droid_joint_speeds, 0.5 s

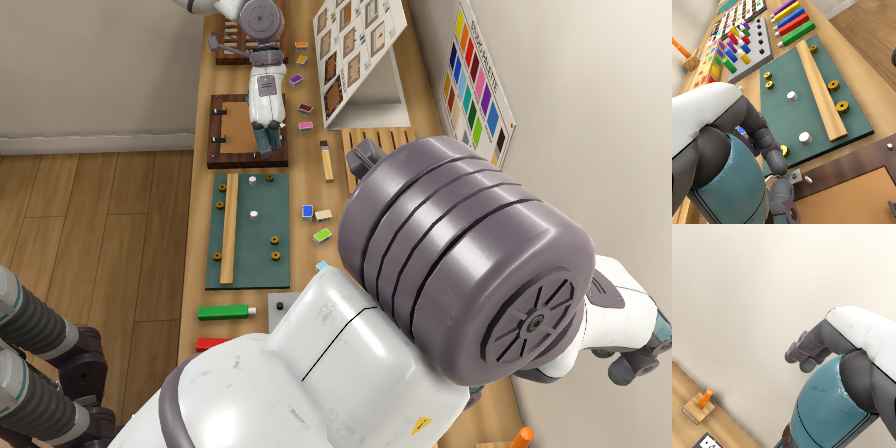R joints 26 75 20 111 77 -95 16, 518 -570 541, 0 0 -100, 100 0 0, 119, tips 21 -14 152, 30 130 154, 6 130 155. L joints 72 60 -96 99 -64 48 100, 521 236 41, 0 -5 -100, 14 99 -5, 0, tips 24 -43 134, 27 -70 135, 9 -55 81. Torso joints 563. Base. Camera 285 -734 988, 25 60 -76, 94 -34 4

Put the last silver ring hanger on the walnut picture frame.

[0.00, 0.00, 0.00, 0.00, 0.00, 0.00, 0.00, 0.00, 0.000, 0.000, 0.000, 0.000, 0.000, 0.000, 0.000, 0.000, 0.000, -0.03, 0.03, -0.01, 0.03, -0.02, -0.07, 0.04, 1.00, 0.000, 0.000, 0.000, 0.000, 0.000, 0.000, 0.000, 0.000, 0.000, 0.000, 0.000, 0.000, 0.000]
